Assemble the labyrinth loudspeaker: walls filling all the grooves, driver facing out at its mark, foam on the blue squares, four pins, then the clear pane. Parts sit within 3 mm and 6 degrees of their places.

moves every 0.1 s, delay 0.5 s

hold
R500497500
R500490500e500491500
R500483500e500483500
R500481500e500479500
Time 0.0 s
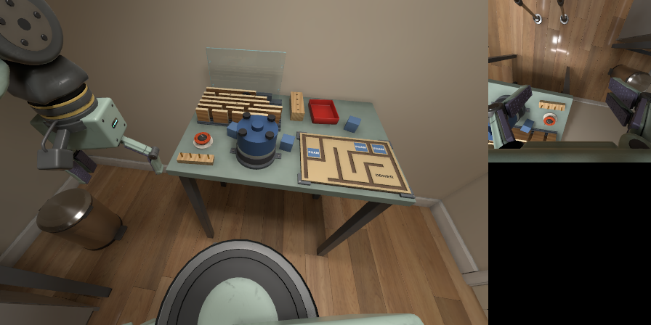C551 R444575304500600500400500492120e423540220 E496551

R500485500e500483500
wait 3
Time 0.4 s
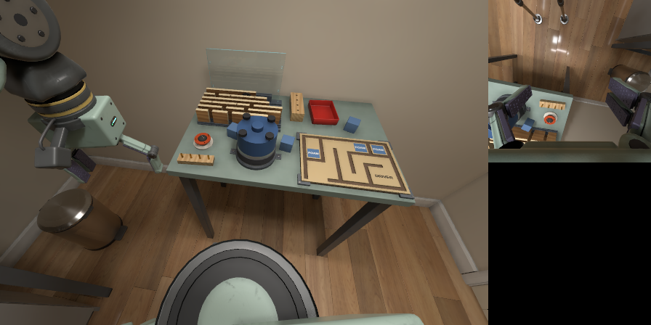C551 R444574304500600500400500492120e423540220 E496551

hold
hold
hold
Re495508504
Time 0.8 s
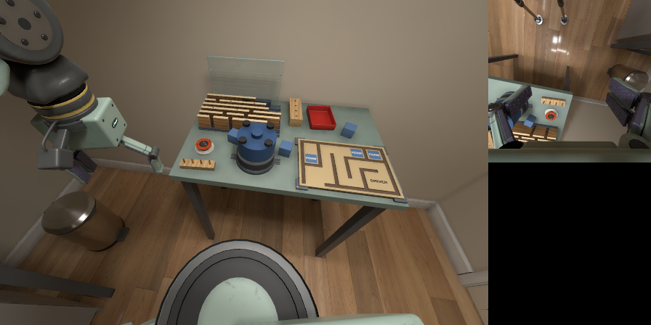C551 R444575304500600500400500492120e423540220 E496551

Re491514507
R500500500
hold
hold
B502500500
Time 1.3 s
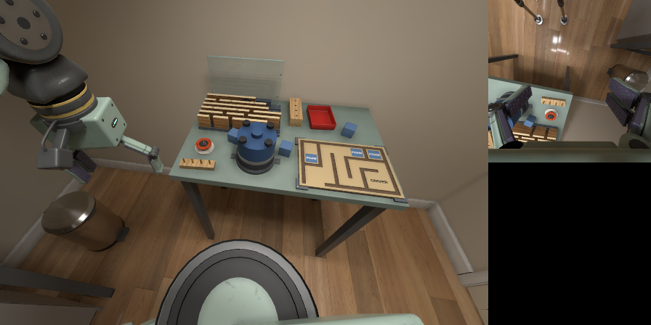C551 R444575304500600500400500491120e423541220 E496551

B511498500
B525495501
B540491501
B552489501
B558488501
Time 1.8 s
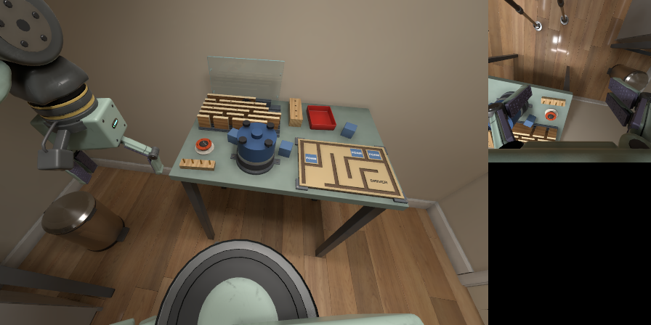C551 R444575304500600500400500491120e421544222 E496551

B559488502
B553489502
B543491501
B528495501
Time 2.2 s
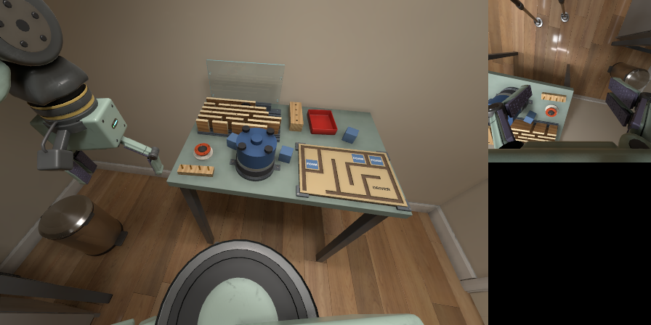C551 R444575304500600500400500492120e421544221 E496551

hold
hold
hold
hold
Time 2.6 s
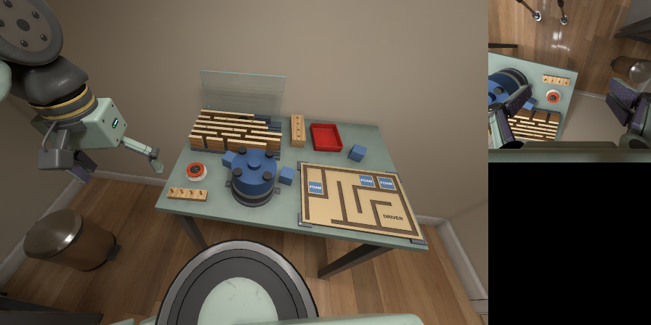C551 R444575303500600500400500492120e421544221 E496551

hold
hold
hold
E498499
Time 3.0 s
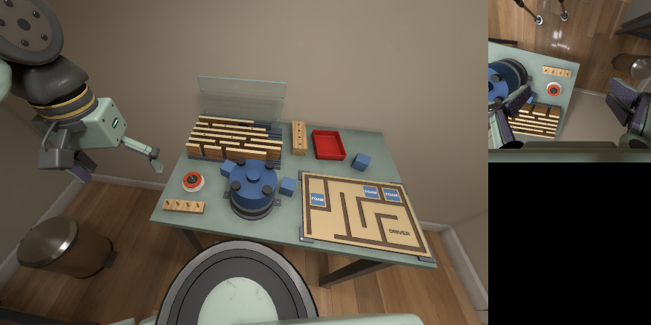C550 R444575304500600500400500491120e421544222 E496551

E486496
E467491
E457488
E464490
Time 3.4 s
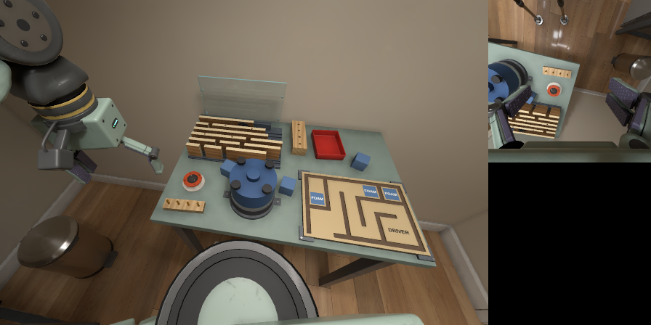C551 R444575304500600500400500492120e421544221 E496551

hold
hold
hold
hold
hold
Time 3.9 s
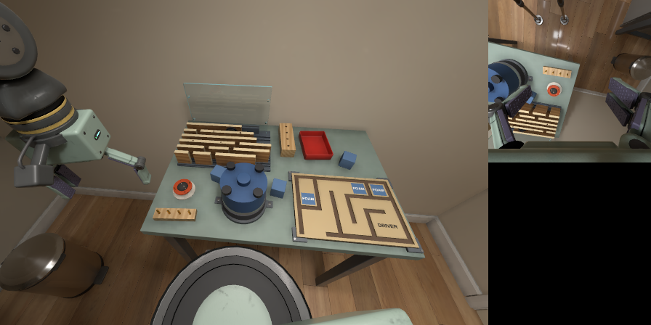C549 R436576296500600500402500480120e423545211 E489549

hold
R500501505500498500460
R500502513500495500460
R500504525500491500460
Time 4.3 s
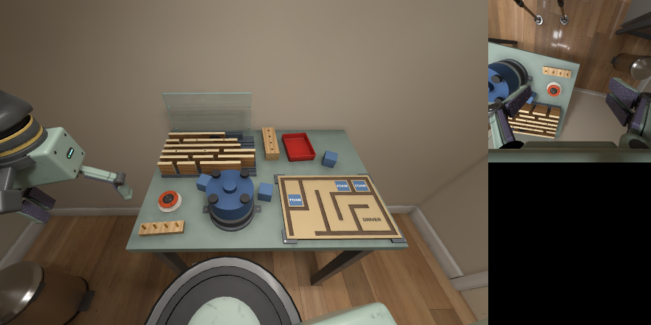C548 R432576292500600500403500475120e424545207 E486549

R501505536500487500460
R501506545500483500460e487493543
R501507550500481500460e485497549
R501508552501480500460e486502551
R501508553501480501460e489502552
R501509553501480501460
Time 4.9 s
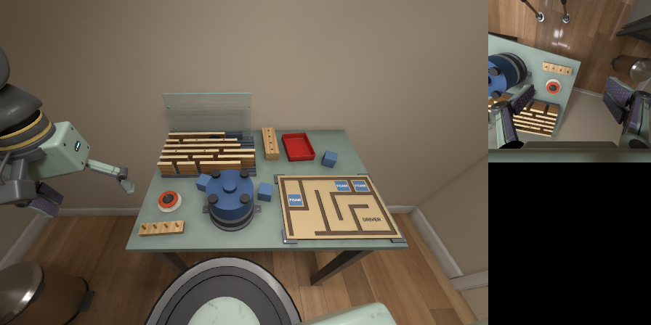C548 R432577299500600500406500466105e422541215 E486549

R501509552501480500460
R501509552501480500460
R501509553501480500500
R501510552501480501500
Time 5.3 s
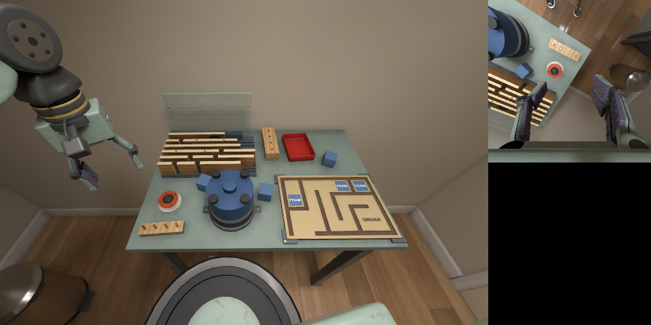C548 R432580319500600500418500442069e416541236 E486549

R501512552501480501500e505511549
R501514550501481500500e505516548
R501518550501481500500e509513547
R502520549501480501500e512510544
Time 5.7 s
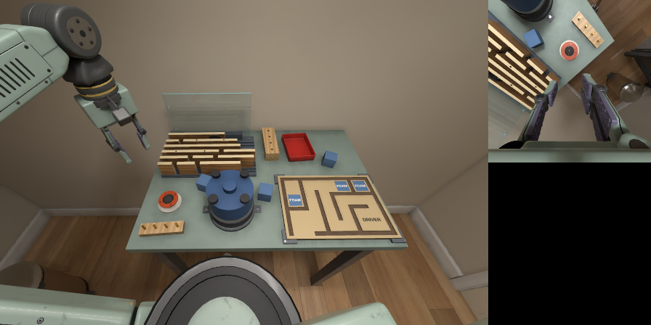C548 R433584343501600499440500420028e416539256 E486549

R503525547501480501500e514512542
R502531541501480500500
R502535534501481500500
R501534522501484500500
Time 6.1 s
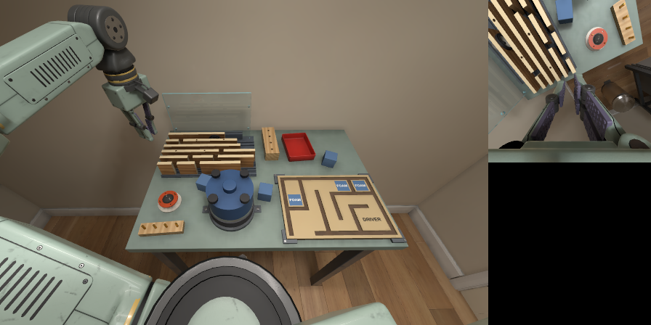C548 R433589364501600499464500407015e419543276 E486549

R501530512501488501500
R500523504501493501500
R501516502500497500500
R500507500
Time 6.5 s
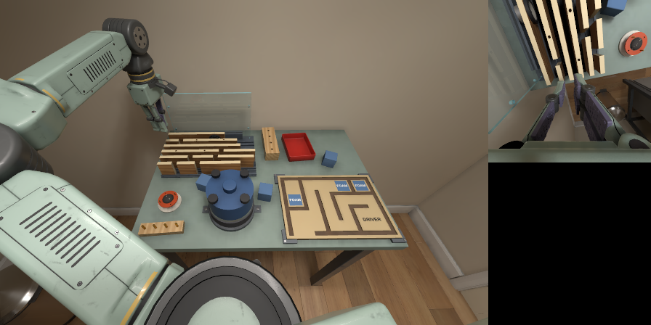C548 R433599379500600499488499401015e424548291 E486549

hold
hold
R500500500
hold
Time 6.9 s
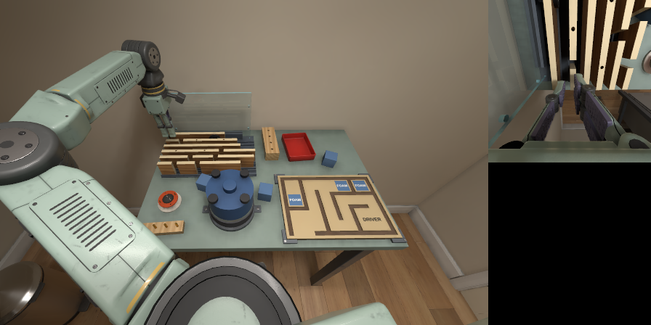C548 R434610384500600500503500400015e424552294 E486549

hold
hold
R500502497
R500504494500499500500
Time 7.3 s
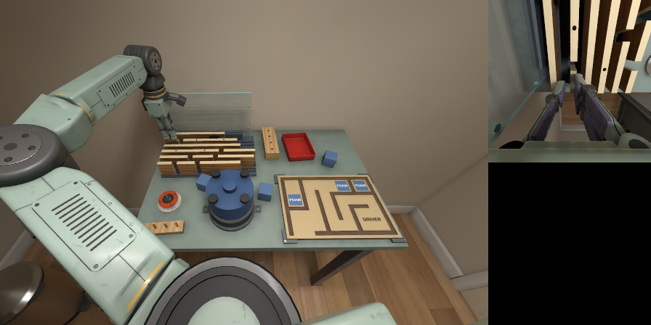C548 R434611384500600500503500400015e424553294 E486549

R500507494
R500510497
R500514499
R500516500
R500514500
R500509500
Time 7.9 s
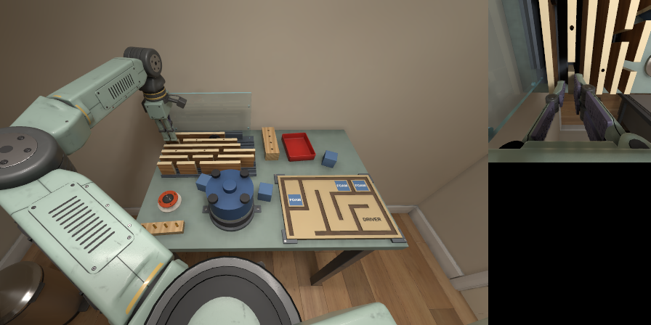C548 R434613382500600500504500400015e423553292 E486549

R500504500
hold
R500500500501500500485
hold
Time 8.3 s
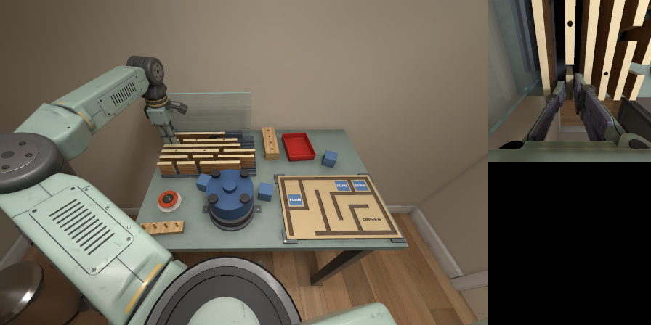C548 R434619382500600500504500400015e422556292 E486549

R500500500
hold
hold
hold
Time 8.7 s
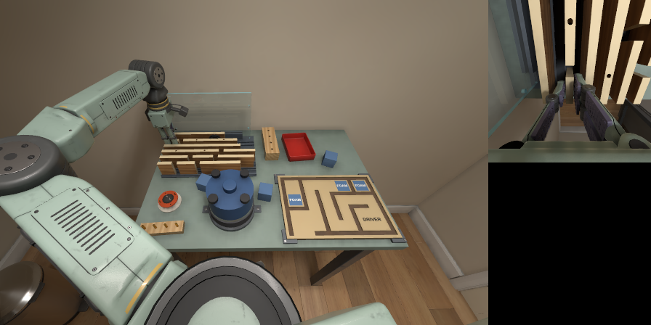C548 R434620382500600500504500400015e422556292 E486549

hold
hold
R500494500
R500486500
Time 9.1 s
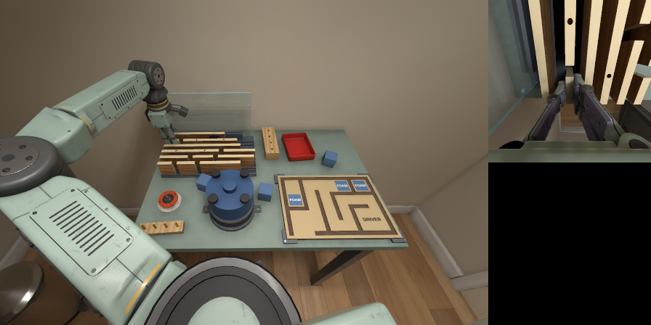C548 R434620382500600500504500400011e422556292 E486549

R500471500
R502461500499499500500
R508455498499494500500
R517457496500490500500
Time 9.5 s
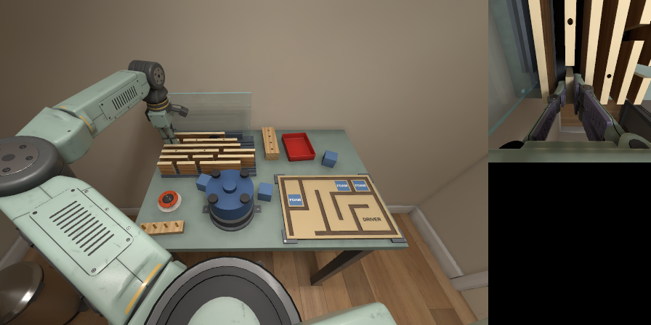C548 R434619382500600500504500400011e422556292 E486549

R531464492500487500500
R543473488500486500500
R551482486499485500500e504492501
R554488486499485500500e504496504
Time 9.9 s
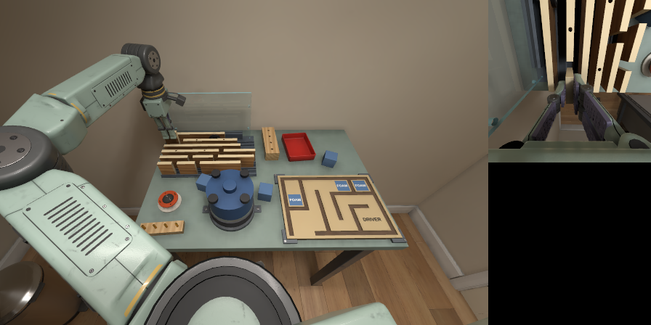C548 R435605382500600500507500400011e424549292 E486549

R555493486500486499500e505497506
R555496486500486499500e505501509
R556497485500485499500e507502512
R557499485499485499500e511498514
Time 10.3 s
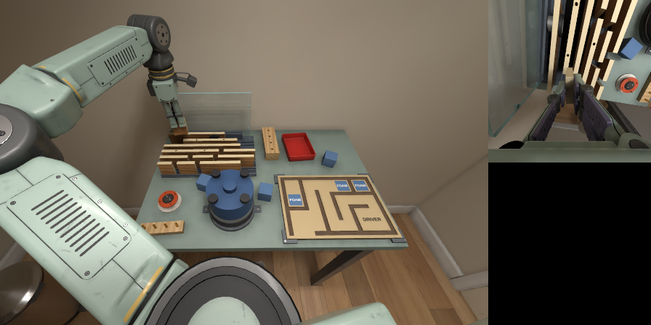C548 R454592377500600500529500404011e426542291 E486549

R557499484499485499500e512502517
R555499485500485500500e513503518
R555499485500485500500
R555499485500485500500e519498521
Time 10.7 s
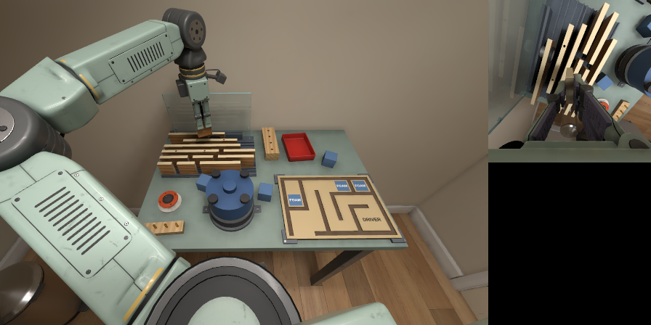C548 R473591372500600501545501411011e429542294 E486549

R556499484500485499500e521502524
R555501484500485499500e524499522
R556501484500485499500e527501524
R556501484500486500500e530504526
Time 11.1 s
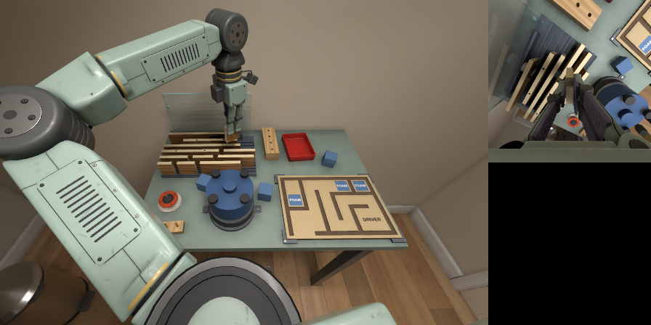C548 R496590366499600500563501422011e435541301 E486549

R556502484500486500500e533501525
R554503485500485499500e536502524
R556503485500484499500e539506525
R554504485500485499500e540503521
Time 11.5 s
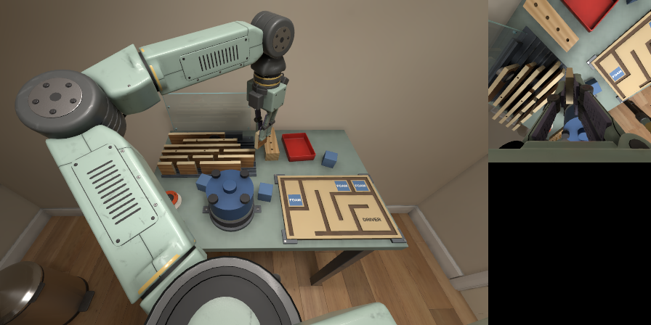C548 R522590359500600500579500439011e444541311 E486549

R555506485500486499500
R556506485500485499500e545502517
R555508486500485500500e547510518
R555511487500485500500e548509515
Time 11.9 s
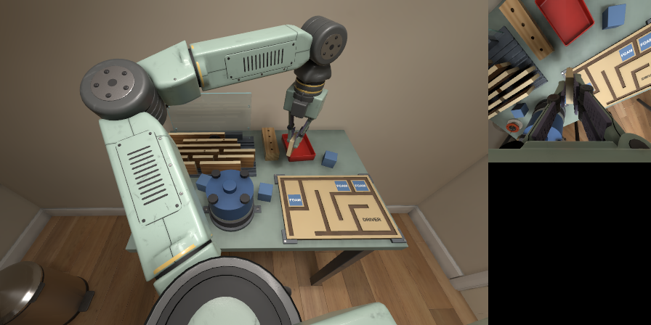C548 R542591354500600500589500455011e459542322 E486549

R555514486500485500500e548503509
R552517487501485499500e546503506
R543523489501487499500
R534529492500489499500
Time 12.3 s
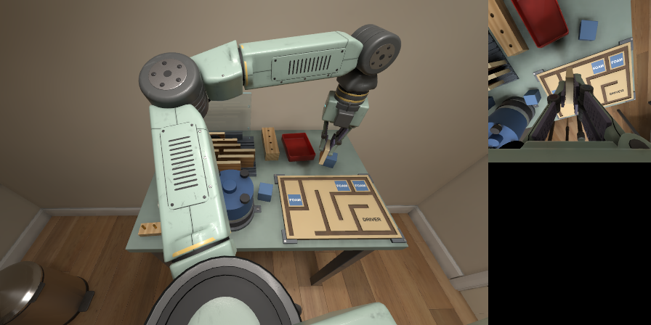C548 R568595348499600500597500476011e477543329 E486549

R520532496500492499500
R508531499500495499500
R500524500
R499516500
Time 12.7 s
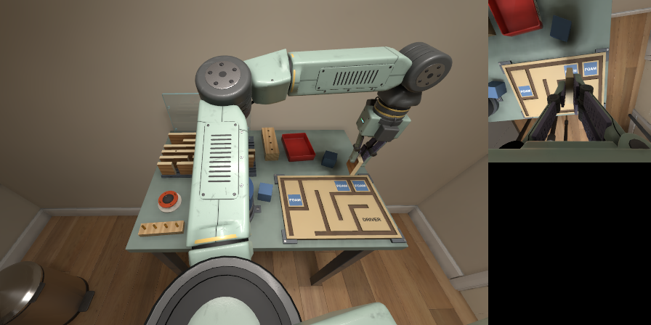C548 R587603343499600500600501496011e496545333 E486549

R499507500
R500502500
hold
hold
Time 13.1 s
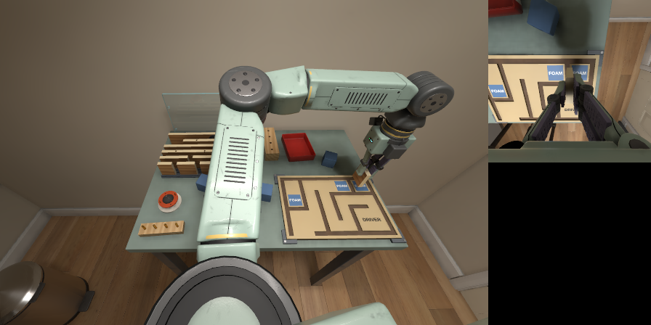C548 R591614342500600500600500502011e501551334 E486549

hold
R500500500
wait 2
R498505501
R497510502
R497510502
R498506501
hold
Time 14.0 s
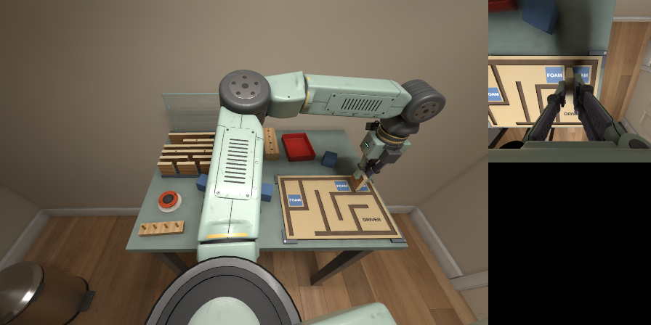C548 R591615342500600500600500502011e501551335 E486549

R498501500
R498501500
R498500500
R499501500
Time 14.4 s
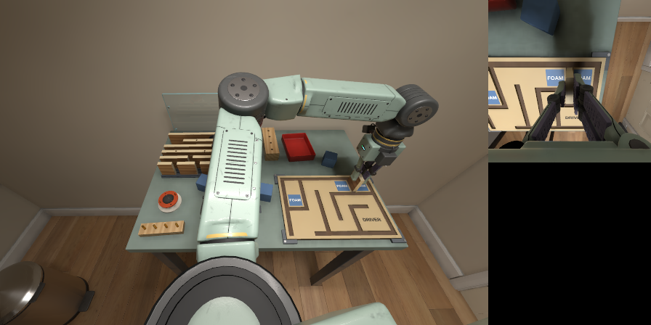C548 R590618343501600500600499502011e500553335 E486549

R500502500
R500503500
R501503500
hold
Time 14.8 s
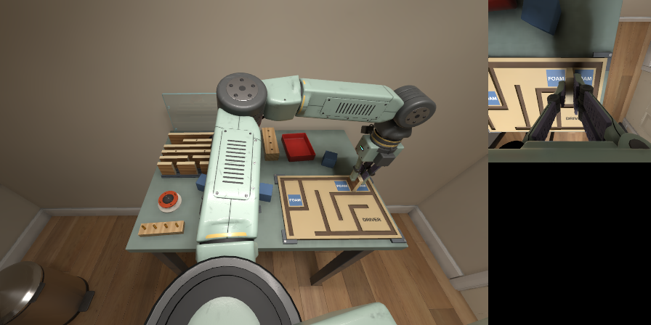C548 R589619343501600500600499502011e499553335 E486549

hold
R500501500500500500510
R500501500500500500505
hold
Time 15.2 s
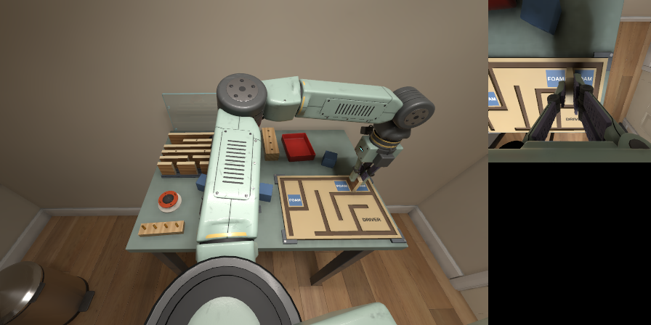C548 R589620343500600500600500502011e499553335 E486549

hold
R501496500
R501490500
R499480500500501500500
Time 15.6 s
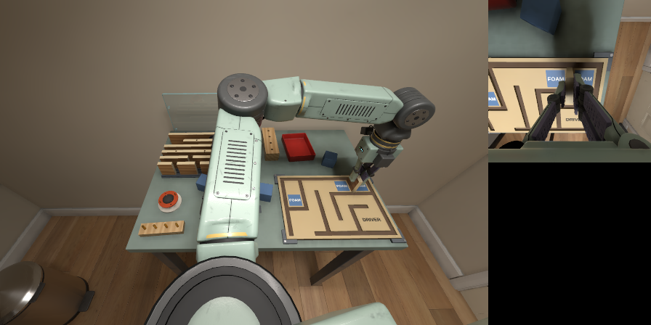C548 R589620343500600500600500502015e499553335 E486549

R497470500500502500500
R488466501500506500500
R475467502500510500500
R459473504500513500500
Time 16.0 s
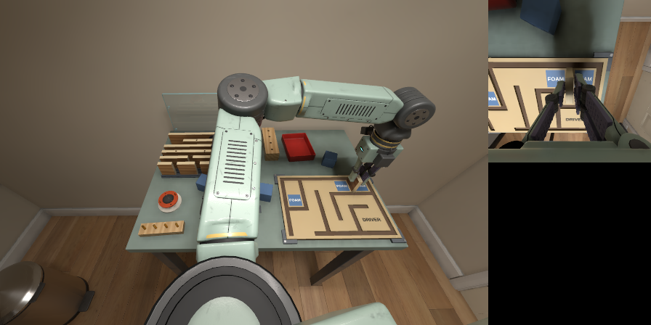C548 R590618343500600500600500502016e500552335 E486549

R450480505500515500500
R445487505500516500500
R442490505500516501500e447505490
R442493505499516501500
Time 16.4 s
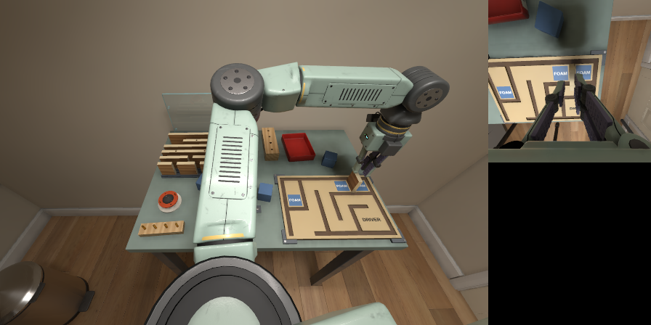C548 R584605343500600500600500494016e494547333 E486549

R442495505499516501500
R441496505499516501500
R442496505500516501500
R440496505500516500500
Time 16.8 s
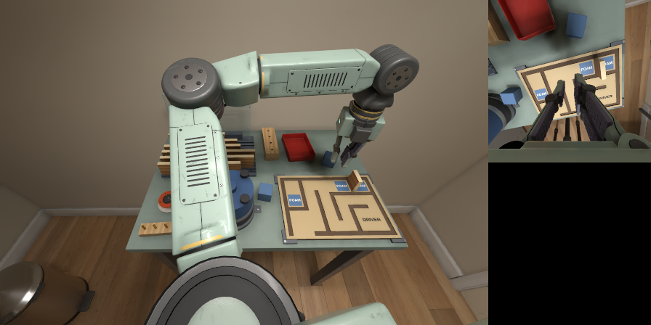C548 R560598345501600501595500470016e473545329 E486549

R442496505500516500500
R441496505499516501500e458506469
R443497505499516501500e463499466
R441497505500516501500e464500463
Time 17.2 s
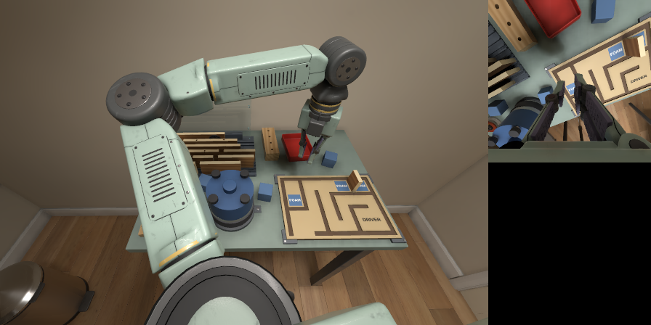C548 R536596347501600501586500449016e453549321 E486549

R441498505500516501500e468496461
R441499506500516501500e472498462
R442500506500516501500e476496462
R442502505500516500500e478500463
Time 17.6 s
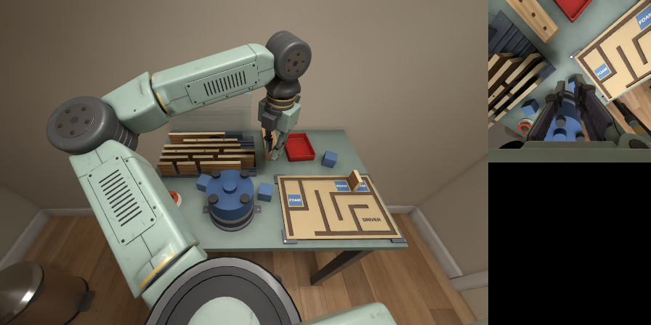C548 R512595348501600500572499431016e435552308 E486549

R443503505500516500500e481502466
R442504505500516501500e485498467
R441505505500516501500e487500469
R443507505500516501500e488507475
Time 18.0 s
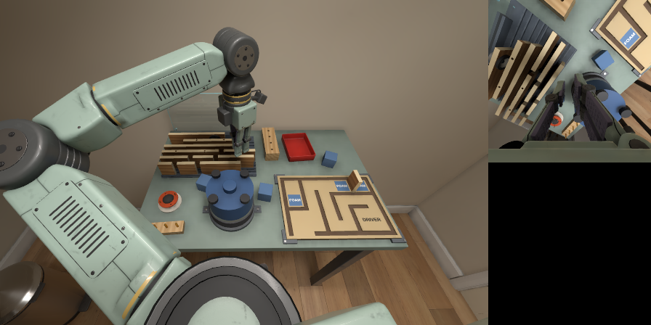C548 R488594350500600500555500416016e423552292 E486549

R442509505500516501500e489511478
R445513505500516501500e493501479
R448516505500515500500e494503481
R456520504501514500500e494510487
